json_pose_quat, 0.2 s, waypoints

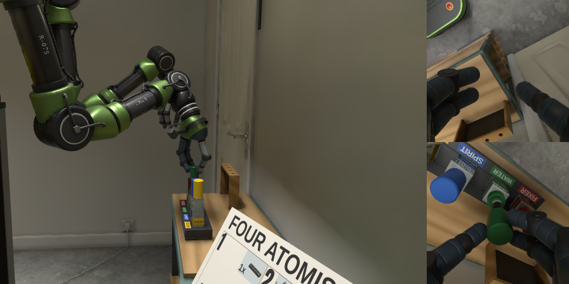R 471 21 991, 6 11 -99, -63 77 5, 17, tips 0 -18 145, 12 17 146, -12 17 146. L 421 340 1078, 0 0 -100, 57 82 0, 35, tips 0 26 145, 12 -26 146, -12 -26 147. Base. Camera 346 -1087 1251, 16 97 -16, 99 -15 3
{"right": {"position": [0.471, 0.021, 0.991], "rotation": [0.047, -0.333, 0.941, 0.043], "gripper": 0.017, "thumb": [0.000, -0.018, 0.145], "index": [0.012, 0.017, 0.146], "middle": [-0.012, 0.017, 0.146]}, "left": {"position": [0.421, 0.340, 1.078], "rotation": [0.002, -0.300, -0.954, -0.001], "gripper": 0.035, "thumb": [0.000, 0.026, 0.145], "index": [0.012, -0.026, 0.146], "middle": [-0.012, -0.026, 0.147]}, "base": [0.000, 0.000, 0.000]}

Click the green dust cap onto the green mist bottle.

{"right": {"position": [0.469, 0.020, 0.975], "gripper": 0.003, "thumb": [0.000, -0.013, 0.143], "index": [0.012, 0.013, 0.145], "middle": [-0.012, 0.012, 0.145]}, "left": {"rotation": [-0.003, -0.301, -0.954, 0.003], "middle": [-0.012, -0.026, 0.146]}}
